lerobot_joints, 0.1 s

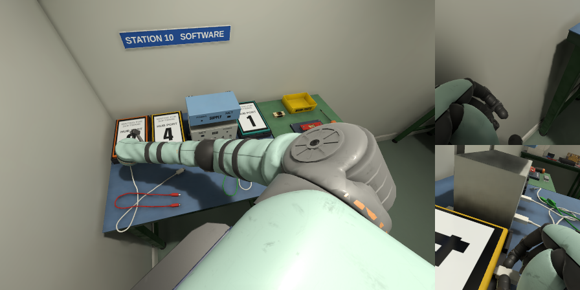R joints 48 9 -45 48 130 141 -62, 508 -221 30, 39 -32 -86, -62 -78 2, 2, tips 13 29 90, 15 49 92, 6 38 53. L joints -48 12 -21 131 8 -53 86, 173 173 7, 19 -58 -79, -69 -66 31, 14, tips 14 -21 90, 14 -58 91, 5 -37 62. Torso joints 336. Base. Head -44 51. Camera 65 -51 658, 42 -43 -80, -69 -72 3
{"right_j1.pos": 48.0, "right_j2.pos": 9.2, "right_j3.pos": -45.1, "right_j4.pos": 48.2, "right_j5.pos": 129.9, "right_j6.pos": 141.0, "right_j7.pos": -61.5, "right_grip.pos": 3, "right_thumb_x.pos": 12.5, "right_thumb_y.pos": 28.5, "right_thumb_z.pos": 90.4, "right_index_x.pos": 15.3, "right_index_y.pos": 48.8, "right_index_z.pos": 92.3, "right_middle_x.pos": 5.6, "right_middle_y.pos": 38.0, "right_middle_z.pos": 53.0, "left_j1.pos": -48.1, "left_j2.pos": 12.5, "left_j3.pos": -21.2, "left_j4.pos": 130.9, "left_j5.pos": 8.3, "left_j6.pos": -53.0, "left_j7.pos": 86.3, "left_grip.pos": 17, "left_thumb_x.pos": 14.2, "left_thumb_y.pos": -21.1, "left_thumb_z.pos": 90.5, "left_index_x.pos": 14.1, "left_index_y.pos": -58.2, "left_index_z.pos": 91.2, "left_middle_x.pos": 5.5, "left_middle_y.pos": -36.7, "left_middle_z.pos": 62.0, "t1.pos": 335.7, "forward.pos": 0.0, "left.pos": 0.0, "turn_left.pos": 0.0, "pan.pos": -43.9, "tilt.pos": 51.4}

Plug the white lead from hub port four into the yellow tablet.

{"right_j1.pos": 47.8, "right_j2.pos": 9.3, "right_j3.pos": -45.1, "right_j4.pos": 48.4, "right_j5.pos": 129.8, "right_j6.pos": 141.0, "right_j7.pos": -61.6, "right_grip.pos": 0, "right_thumb_x.pos": 12.5, "right_thumb_y.pos": 27.5, "right_thumb_z.pos": 90.4, "right_index_x.pos": 15.3, "right_index_y.pos": 49.8, "right_index_z.pos": 92.3, "right_middle_x.pos": 5.6, "right_middle_y.pos": 38.1, "right_middle_z.pos": 53.1, "left_j1.pos": -48.1, "left_j2.pos": 12.4, "left_j3.pos": -21.2, "left_j4.pos": 130.9, "left_j5.pos": 8.3, "left_j6.pos": -53.1, "left_j7.pos": 86.3, "left_grip.pos": 17, "left_thumb_x.pos": 14.2, "left_thumb_y.pos": -20.3, "left_thumb_z.pos": 90.2, "left_index_x.pos": 13.9, "left_index_y.pos": -58.7, "left_index_z.pos": 91.1, "left_middle_x.pos": 4.7, "left_middle_y.pos": -36.8, "left_middle_z.pos": 62.7, "t1.pos": 335.7, "forward.pos": 0.0, "left.pos": 0.0, "turn_left.pos": 0.0, "pan.pos": -43.7, "tilt.pos": 51.4}
